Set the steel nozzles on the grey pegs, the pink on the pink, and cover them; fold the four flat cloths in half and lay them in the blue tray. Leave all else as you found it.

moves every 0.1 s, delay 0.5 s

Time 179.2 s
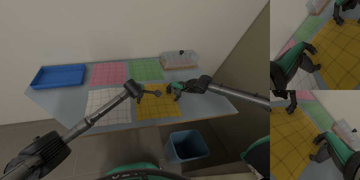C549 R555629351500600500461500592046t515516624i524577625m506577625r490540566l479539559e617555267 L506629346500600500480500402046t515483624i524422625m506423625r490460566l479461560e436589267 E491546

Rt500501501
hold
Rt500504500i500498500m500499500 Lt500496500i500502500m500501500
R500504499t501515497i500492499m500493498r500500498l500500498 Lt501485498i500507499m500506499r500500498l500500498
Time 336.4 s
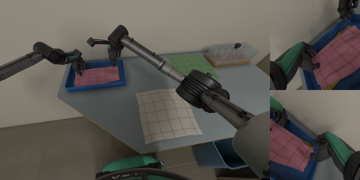C552 R468597375492600498471499596034t515522624i521571625m504572625r488572622l472574609e548564302 L423608368509600501502501400034t514477624i521429626m504429625r487428622l472426609e389550264 E491546

L500487499
L500490500
L500494500
hold
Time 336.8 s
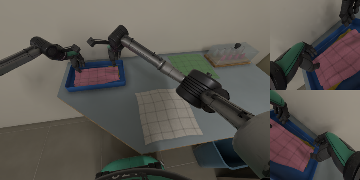C552 R468597375491600498471499596034t515522624i521571625m504572625r488572622l472574609e548564302 L423602369508600501502501400034t514477624i521429626m504429625r487428622l472426609e389548265 E491546

hold
hold
B497502500
B487507500
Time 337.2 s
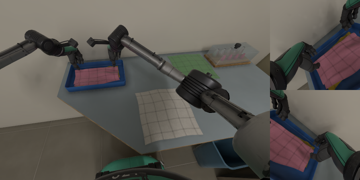C552 R468597375491600498471499596034t515522624i521571625m504572625r488572622l472574609e548564302 L423597369509600501502501400034t514477624i521429626m504429625r487428622l472426609e388547265 E491546

B475514500
B468518501
B469518501
B476513501
B488507500
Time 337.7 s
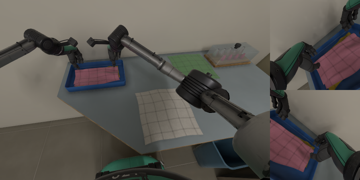C553 R467597375491600498471499596034t515522624i521571625m504572625r488572622l472574609e547564301 L423597368508600501502501400034t514477624i521429626m504429625r487428622l472426609e388546263 E491546

hold
hold
hold
hold
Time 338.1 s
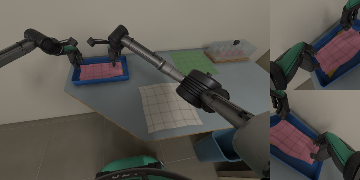C552 R468596375492600499471499596034t515522624i521571625m504572625r488572622l472574609e548564304 L423597369509600501502501400034t514477624i521429626m504429625r487428622l472426609e389546266 E491546

hold
hold
hold
hold
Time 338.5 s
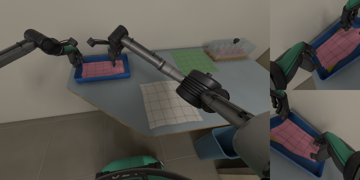C553 R468597375491600498471500596034t515522624i521571625m504572625r488572622l472574609e547563301 L423597368508600501502500400034t514477624i521429626m504429625r487428622l472426609e388546264 E491546

hold
R501499498i500501500 L501499498
R506497496t500494500i500507500m500506500r500506500l500506500 L505497496t501506500i500494500m500494500r500495500l500495500
R513496493t500488500i500512500m500512500r500512500l501509500 L511496493t501511500i500489500m500489500r500489500l500490500
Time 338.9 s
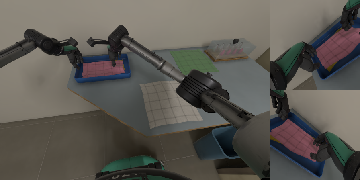C552 R468597375492600498471499596034t515522624i521571625m504572625r488572622l472574609e548564303 L423597369509600501502501400034t514477624i521429626m504429625r487428622l472426609e388546265 E491546

R521494490t500484500i500516500m500516500r500515500l501513500 L518494489t500516500i500484500m500485500r500485500l500485499
R526493486t501482500i500517500m500517500r500517500l501514499 L523492484t500517500i500483500m500483500r500483500l500486498
R530492484t501482500i500517500m500517500r500517500l500514496 L527490481t500518500i500483500m500483500r500484500l500487496
R532491482t500483499i500513500m500517500r500517500l500513495 L529490480t500517499i500486500m500483500r500483500l500487494
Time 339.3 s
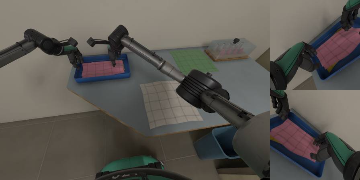C552 R468597375491600498471499596034t515522624i521571625m504572625r488572622l472574609e548564302 L423597369509600501502501400034t514477624i521429626m504429625r487428622l472426609e388546265 E491546

R533493481t500488499i500508500m500512500l499511495 L531493481t500513499i500491499m500487500r500490500l500489495
R534496481i500506499r500506500 L531496481i500493499r500493499
R535498481 L532498480
R535500480498500499500 L532500480
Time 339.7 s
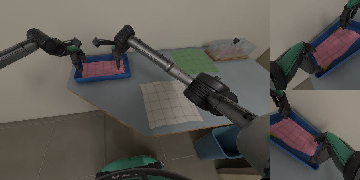C552 R475595371491600499471499596068t515506624i521589625m504589625r487589622l473589609e556566301 L429595364509600501502501400066t515493624i521412626m504412626r487412622l472410609e387546263 E491546

R534501480 L533501481498501500500r500499500e505500507
R534501480 L533501481
R534501480498500500500e535496482 L533500480
R535501480 L534501480499500500500
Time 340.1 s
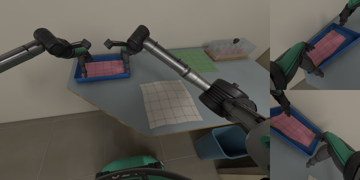C552 R490592363491600499471498596096t515488623i521605625m504606625r487607622l472604603e573570296 L443592356509600501502501400096t515512623i521395624m504394626r487395622l472397603e387547263 E491546

R535500480 L533501480
R534501480498500500500 L533502480499500500500
R534500481 L533501480
R534501481 L533501480499500500500
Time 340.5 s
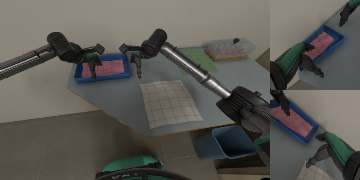C552 R502592356492600498471499596096t515488623i521606624m504606625r487607622l472604602e583571291 L455592349509600500501500400096t515512623i521395625m504394626r487393621l472397603e389547265 E491546

R535501480499500499500 L533501480499500500500
R535501480 L533501480
R535500481498500500500 L533501480499500500500e519503515
R535501481498500500500 L533501480
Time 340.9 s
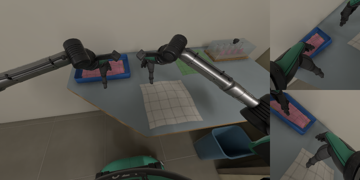C552 R518593348492600497471501596096t515488623i521606624m504606625r487607622l472604602e601567280 L470593340509600499501499400096t515512623i521395625m504394626r487393621l472397603e394550270 E491546

R535500481 L533501481499500500500
R535500480 L533501480
R534500480499500500500 L533501480499500500500
R534500480 L533501480499500500500
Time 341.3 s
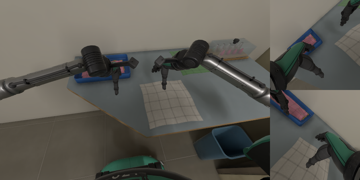C552 R532593340492600496471502596096t515488623i521606624m504606625r487607622l472604602e614558269 L483594332509600498502498400096t515512623i521395625m504394626r487393621l472397603e401552276 E491546

R533500482499501500500 L531501482e526503511
R531501484 L528502483499501500500e524502510
R527503487499501500500 L524504486e521503507
R523506488 L521507488499500500500e519505505
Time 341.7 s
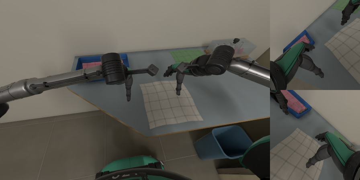C552 R544594333493600495471503596096t515488623i521606624m504606625r487607622l472604602e623542259 L495594325509600497502497400096t515512623i521395625m504394626r487393621l472397603e408554280 E491546

R519509490 L519509490
R518512491 L517512491
R516513492 L515513493
R514513493 L513513494
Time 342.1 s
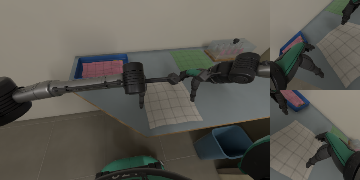C552 R559594325493600494471504596096t515488623i521606624m504606625r487607622l472604602e623507249 L509595317509600495501495400096t515512623i521395625m504394626r487393621l472397603e421556285 E491546

R510511495 L510511495
R508508497 L507508496
R504504498 L504505497
hold
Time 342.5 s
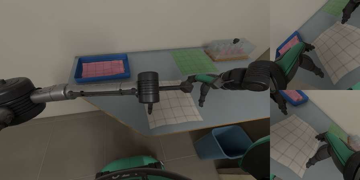C552 R565598321493599493472505596096t515488623i521606624m504606625r487607622l472604602e621502246 L515598314509599495501495400096t515512623i521395625m504394626r487393621l472397603e426558286 E491546

hold
hold
hold
R499505500 L500504501
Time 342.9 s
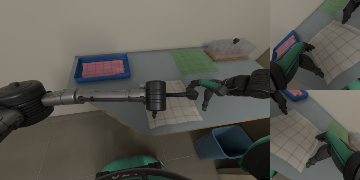C552 R570603319493599493472505596096t515488623i521606624m504606625r487607622l472604602e621502245 L520603311509599495501495400096t515512623i521395625m504394626r487393621l472397603e431560286 E491546

R499510500 L500508501
R499513500 L500511500
R499512500 L500510500
R499512500 L500511500
R499511500 L500510500
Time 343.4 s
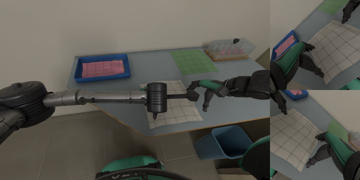C552 R570603319493599493471505596096t515488623i521606624m504606625r487607622l472604602e621502245 L520603311509599495501495400096t515512623i521395625m504394626r487393621l472397603e431560286 E491546

R499509500 L500508500
R500505500 L500505500
R500503500 L499503500
R500503500 L500503500
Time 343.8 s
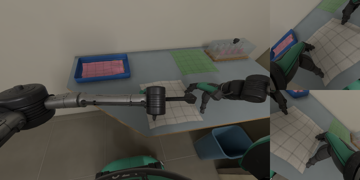C552 R570609319493599493472505596096t515488623i521606624m504606625r487607622l472604602e623508246 L520608312509599495501495400096t515512623i521395625m504394626r487393621l472397603e431562285 E491546

R500503500 L500503500
R500503499
L500501500
hold
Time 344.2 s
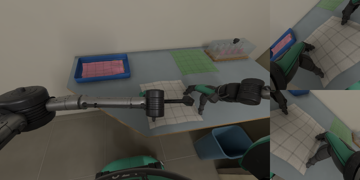C552 R570611319493599493472505596096t515488623i521606624m504606625r487607622l472604602e624511247 L520611312509599495501495400096t515512623i521395625m504394626r487393621l472397603e431564284 E491546

hold
hold
hold
hold
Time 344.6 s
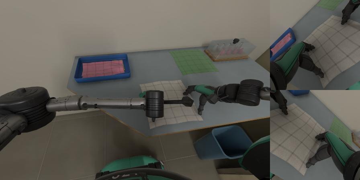C552 R570612320493600494472504596096t515488623i521606624m504606625r487607622l472604602e624512247 L520612312509599495501495400096t515512623i521395625m504393625r487393621l472397603e431564285 E491546

Rm501500501
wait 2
Lm500501499
hold
Rm500501500
R500502499
R500502497 L500500499m500500501
R500502496 L500500497
R500501495 L500500496m500500501
R500501495 L501500496e500498502
R500501495 L501500496
R500501496m501497501 L501500496
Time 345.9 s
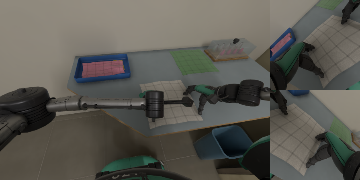C552 R570612320493600494472504596096t515488623i521606624m504606625r487607622l472604602e624512247 L520612312509599495501495400096t515512623i521395625m504394624r487393621l472397603e431564284 E491546

R501501495m501495501 L501500496m500503500
R501501495m501494502 L501500496
R501501495m501493502 L500500496m500503500
R500501495m500492502 L500500497m500503501
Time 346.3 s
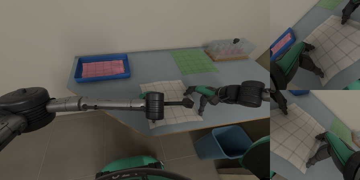C552 R570612318493600494472504596096t515488623i521606624m504610625r487607622l472604602e624510246 L520612310509600495501495400096t515512623i521395625m504392625r487393621l472397603e431563285 E491546

R500501495 L500500497
R501501495m500491501 L501500496
R501502495m500492501 L501500496
R501502495 L501500496
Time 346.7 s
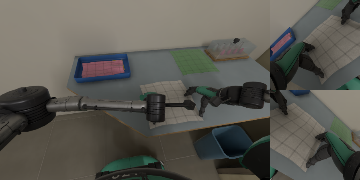C552 R570611317493600494472504596096t515488623i521606624m504611625r487607622l472604602e624509245 L521612309509600495501495400096t515512623i521395625m504393625r487393621l472397603e431564284 E491546

R501502495m500493501 L500500496
R501501494m500493501 L500500496m501503500
R501501494 L500500497
R501502495 L501500497
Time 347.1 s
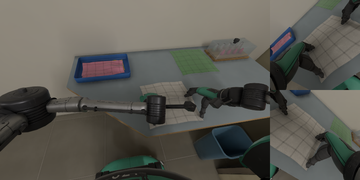C552 R570611315493600494471504596096t515488623i521606624m505607625r487607622l472604602e624509244 L521612307509599495501495400096t515512623i521395625m504393625r487393621l472397603e432564284 E491546

R501502495 L501500496
Rm499494501 Lm500500501
L500500498
Lm499500500
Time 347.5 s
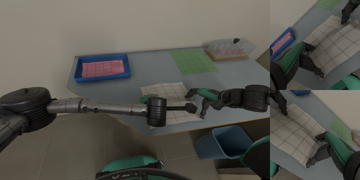C552 R570611314493600494471504596096t515488623i521606624m504607625r487607622l472604602e624508244 L521612306509599495501495400096t515512623i521395625m504394625r487393621l472397603e432564284 E491546

hold
hold
hold
Rm500494502
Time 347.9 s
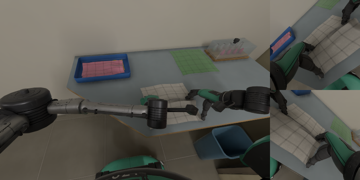C552 R571611313493600494471504596096t515488623i521606624m504606625r487607622l472604602e623507243 L521612305509599495501495400096t515512623i521395625m505395625r487393621l472397603e432565284 E491546

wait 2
R500501498 L500499500m499500500
R500500498t500502501i500497501m499491501r500497500l500499501 L500498500t500498501i500501500m499503500r500503500l500501500
R500499499 L501497501
R500500500t500504501i500496501m500495500r500500499 L501498502501500500500t500496501m500502500l500501501
R499500502m500501499r500497500l500498501 L500499503t500497501r500505500l499501501
R499501503500500500500t500509502i500495501m500500499r500492500l500494503 L500500503t500491502i500501500m501503500r500506500l499502501
R499501503t500503500i500496500m500499499r500497500l500500501 L500500503t500496500i500499499r500503500l500502501
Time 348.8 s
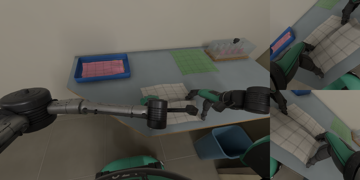C552 R571611313493600494471504596096t515488623i521606624m504605626r487607622l472604602e623507243 L521611305509599495501495400096t515512623i521396625m504394625r487393621l472397603e432565284 E491546

R499500503501500500500t500507501i500497501m500499500r500495500l500498501 L500500503501500500500t500497500i500499499m500505500r500502500
R499500503t500498499i500501499m500499500r500500499 L500500503t500499499i500497498m500505500r500503500l500501500
R499500503501500500500t500499500i500501500r500496500l500497501 L500500503501500500500t500498499i500498498m500505500r500504500
R499500503t500506501i500497500m500497500r500496500l500497501 L500500503t500496500i500503498m500505500r500505500l500502501
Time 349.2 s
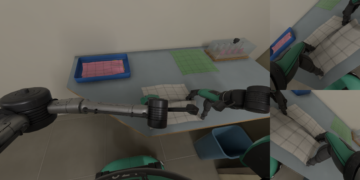C552 R570611313493600493471504596093t515493624i521601625m504601626r487603622l472602604e623507244 L521611306509600496501496400094t515508624i521401626m504397625r487399621l472400605e432564284 E491546

R499500503501500500500t500503500i500497500m500497500l500498501 L500500504501500500500t500495501i500495499m500502500r500502500l499499500
R499500503t500502499i500496499m500495500r500495500l500498501 L499500504t500499500i500492498r500501500l499501501
R499500503t500501499i500496500m500495500r500495500 L499500503501500500500t500496500i500498499m500505500r500505500l500503501
R499500503501500500500t500503500i500496500m500495500r500495500l500497501 L500500503t500498499i500509499r500506500l500504501
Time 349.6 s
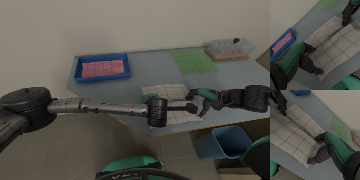C552 R570611314493600494471503596086t515497625i521598626m504599625r488598621l472597606e624509244 L521611307509600496501496400083t515502625i521405627m504403625r487403621l473405607e432564284 E491546

R499500503t500505500i500495500m500495500r500496500l500497501 L500500503501500500500t500496500i500510499m500505500r500506500l500503501
R499500503501500501500i500496500m500495500r500496500l500496501 L500500503t500496500i500509499m500505500r500505500l500504501
R499500503t500504500i500495500m500495500r500496500l500496500 L500500503501500500500t500495500m500505500r500504500l500504500
R499500503t500504500i500495500m500495500r500495500l500496500 L500500503i500506500m500505500r500505500l500504500
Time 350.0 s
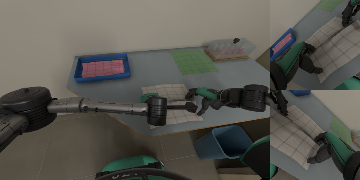C552 R570611316493600495471502596079t515500625i521595626m504595625r488593621l473592608e624509244 L521611308509600497501497400080t515498625i521400626m504406625r487406621l472406608e432564284 E491546

R499500503501500500500t500504500i500495500m500495500r500495500l500497500 L500500503501500500500t500496500i500506500m500505500r500504500l500503500
R499500503t500504500i500495500m500495500r500495500l500496500 L500500503t500496500i500506500m500505500r500505500l500504500
R499500503t500505500i500495500m500495500r500496500l500496500 L500501503501500500500t500495500i500505500m500505500r500504500l500504500
R499500503501500500500i500495500m500495500r500496500l500496500 L500500503t500496500i501505500m500505500r500504500l500504500
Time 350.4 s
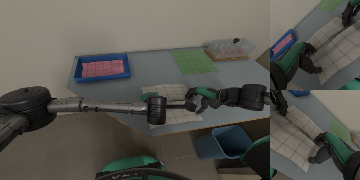C552 R569612317492600496471501596069t515505625i521589625m504589625r488587621l473588609e624511245 L521611309509600498501498400068t515494624i521411625m504412625r488413621l472411609e432564284 E491546

R499500503t500505500i500495500m500495500r500496500l500496500 L500500503501500500500t500496500i501505500m500505500r500504500l500504500
R499500503t500504500i500495500m500495500r500495500l500496500 L500500503t500496500i500505500m500505500r500505500l500505500
R499500503t500504500i500495500m500495500r500497500 L500500503t500496500l500503500
Rt500504500m500497500 L500500503t500496500r500502500
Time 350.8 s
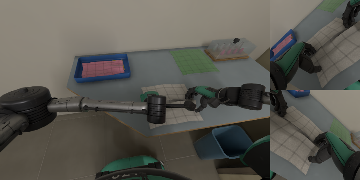C552 R569612318492600497471500596057t515510625i521582625m504582625r488580621l473582609e625512245 L521611311508600500501500400054t515488624i520420625m504420625r488420621l472418609e432564285 E491546

Rt500501500i500499500m500499500r500498500l500498500 Lt500494500i500503500m500502500
Rt500509498i500495499m500498499r500494500l500494500 Lt499500500i500499500m499500500
Rt499503500i501500500m500499500r499500500l500500499 Lt500499500i500499500m500499500
Rt499501500i500501500m500501500r499500500l500501500 Lt500501500m500499500
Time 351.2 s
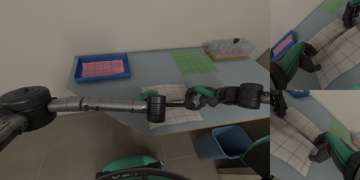C552 R568612320492600498471499596045t515515625i521576625m504576625r488575622l473577609e625513246 L521612312508600501501501400043t515483624i521426625m504426625r488425621l472423609e432564285 E491546

Rt500498501m500501501r500503500l500503500
hold
Rt500502500i500497500m500498500r501498500l500498500 Lt500497500i500502500m500503500r500502500l500503500
Rt500505499i500498500m500499500r500494500l500494500 L500500499t500496500i500501500m500501500r500503500e499497501
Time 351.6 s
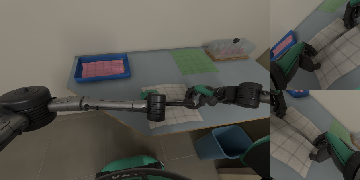C552 R568612320492600498471499596035t515522624i521571625m504573625r488571622l473573609e625513246 L521612313508600501501501400038t515480624i521427625m504427625r488426621l472424609e432564285 E491546

R501500498t501512498i500495499m500497499 L500500498t501489498i500505499m500502499r500505500l500505500
Rt500503500i500497500m500495500r500498500l500498500 L500500497t500497500i500504500m500504500
R501500498t500503500i500497500m500498500r500498500l500497500 L500500497t500497500r500505500l500505500
R500500498t499497501i500500501m500499500r500498500l500498500 L500500497i500503501m500504501
R500500498t500502500i500496500m500495500r500496500l500496500 Lt500497500i500504500m500505500r500504500l500505500
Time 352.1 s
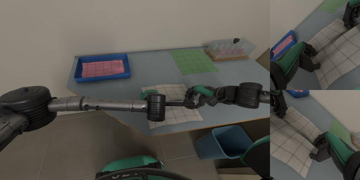C552 R568612320492600498471499596036t515522624i521572625m504573625r488572622l473574609e625513246 L521612313508600501501501400036t515479624i521427625m504428625r488427621l472426609e432563285 E491546

R500500498t500503500i500495500m500495500l500497500 L500500498t500497500i500505500m500505500r500503500
R501500498i500495500m500495500r500495500l500495500 L500499498t500497499i500502499m500501499r500504500l500504500
R501500498t500503500i500495500m500495500 Lt501489497i500506499m500503499r500504500l501504500
Rt500503500m500495500 L500500499t499497500i500504500m500503500r500502500l501502500
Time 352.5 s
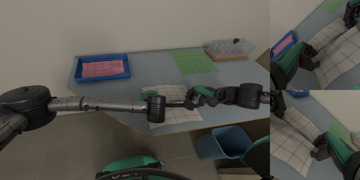C552 R569612319492600498471499596026t515528624i521568625m504569625r487567622l472569609e625513245 L521612312508600501501501400026t515473624i521431625m504432625r488433621l472431609e432563285 E491546

Rt500501500m500499500r500498500l500498500 L500500499i500502501
R500500499t501511497i500494498m500496498r500496500l500495500 Lt500501501i500501500m500501500r500503500l500503500
Rt502520493i500489496m500494497r500495500 Lt501488497i500507498m500503499r500505500l500504500
Rt502522491i500488495m500493497 Lt502478492i500512496m500506498l500504500
